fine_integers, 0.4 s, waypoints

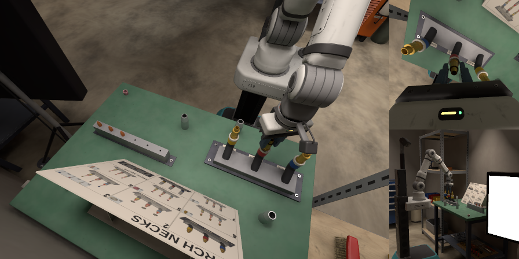R 484 54 152, 0 0 -100, 51 -86 0, 28. Base. Camera 795 -57 609, -50 -19 -84, -38 93 1
48358,5410,15201,-30274,-8354,74,2778,0,0,0

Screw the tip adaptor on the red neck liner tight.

48449,5444,15156,-23431,-20947,88,2777,0,2,0
